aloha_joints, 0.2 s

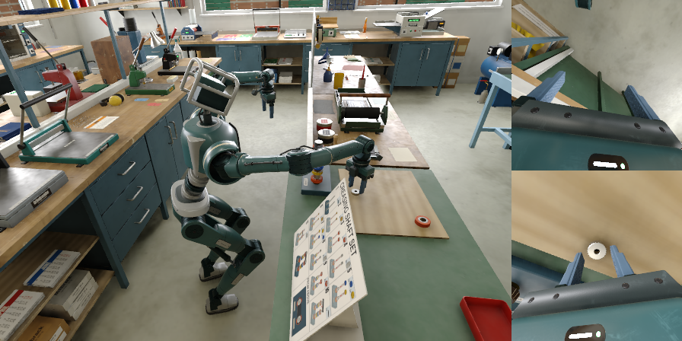R joints 112 44 -119 61 -70 86 -1, 570 -382 39, 0 1 -100, 24 -97 -1, 49. L joints 138 55 -117 103 -62 98 -137, 412 284 161, 0 0 -100, 0 100 0, 110. Torso joints 267. Base. Camera -134 -1245 807, 24 81 -54, 95 -31 -4
[2.403, 0.966, -2.035, 1.794, -1.083, 1.715, -2.386, 1.00, 1.950, 0.764, -2.073, 1.064, -1.216, 1.503, -0.019, 0.44, 0.267, 0.000, 0.000, 0.000]

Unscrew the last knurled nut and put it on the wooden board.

[2.403, 0.967, -2.035, 1.795, -1.083, 1.715, -2.386, 1.00, 2.033, 0.742, -2.114, 1.087, -1.170, 1.539, 0.198, 0.47, 0.267, 0.000, 0.000, 0.000]
